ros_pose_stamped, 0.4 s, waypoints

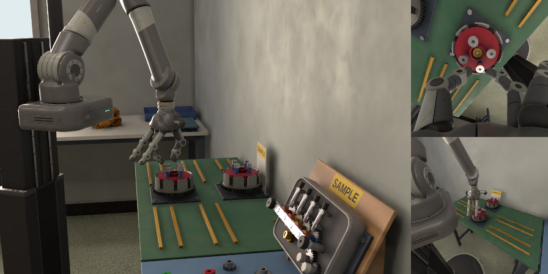R 338 206 140, 0 0 -100, -55 -83 0, 30, tips 0 -28 176, 30 123 158, 0 26 178, -30 125 157. Base. Camera 1012 -1365 594, -31 93 -22, 95 32 -1
pose: {position: {x: 0.3377, y: 0.2064, z: 0.1404}, orientation: {x: -0.957, y: 0.288, z: 0.000, w: 0.000}}
gripper: {position: 0.0304}
thumb: {thumb_x: 0.0000, thumb_y: -0.0281, thumb_z: 0.1759}
index: {index_x: 0.0303, index_y: 0.1233, index_z: 0.1583}
middle: {middle_x: 0.0000, middle_y: 0.0256, middle_z: 0.1781}
ring: {ring_x: -0.0303, ring_y: 0.1250, ring_z: 0.1566}
base: {forward: 0.0000, left: 0.0000, turn_left: 0.000}

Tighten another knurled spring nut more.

pose: {position: {x: 0.3508, y: 0.2017, z: 0.1402}, orientation: {x: -0.985, y: -0.173, z: -0.001, w: 0.000}}
gripper: {position: 0.0280}
thumb: {thumb_x: 0.0000, thumb_y: -0.0271, thumb_z: 0.1759}
index: {index_x: 0.0303, index_y: 0.1250, index_z: 0.1566}
middle: {middle_x: 0.0000, middle_y: 0.0246, middle_z: 0.1781}
ring: {ring_x: -0.0303, ring_y: 0.1240, ring_z: 0.1571}
base: {forward: 0.0001, left: 0.0000, turn_left: 0.000}
